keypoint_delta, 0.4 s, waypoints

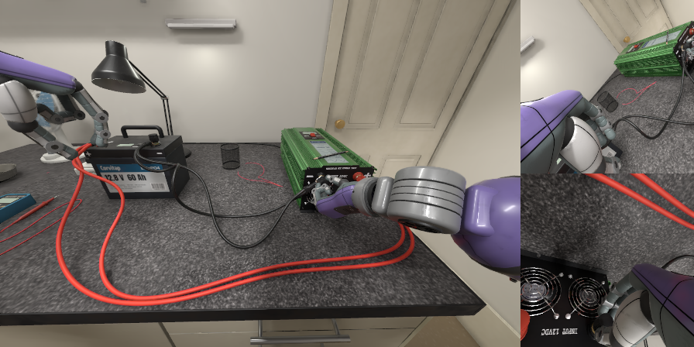R 166 234 374, -3 0 100, -49 87 -1, 14, tips 15 32 124, 23 60 125, 6 61 124, -10 41 58. L -272 87 256, 0 98 20, -42 18 -89, 24, tips 15 -28 124, 24 -66 125, 6 -67 126, -10 -40 66. Base. Head 0 29. Camera 350, 0 48 88, 100 0 0

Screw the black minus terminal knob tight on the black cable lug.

R500500500500524500495475500t502518494i499491497m500493497r500501497 L500500500501499505497501497t500500500m500500500r500500499 B500500500
